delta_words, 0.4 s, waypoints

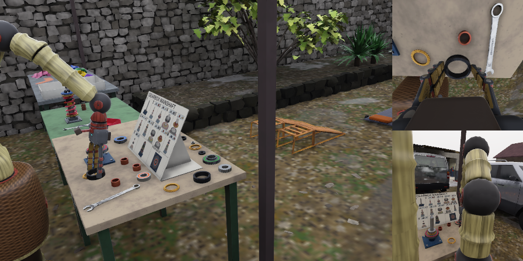R -455 585 1191, -20 97 -13, 55 1 -84, 72. Base. Camera 670, -3 35 94, 100 7 0

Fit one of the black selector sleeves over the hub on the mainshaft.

R left 3 up 118 away 14 tipaway 0 close 9
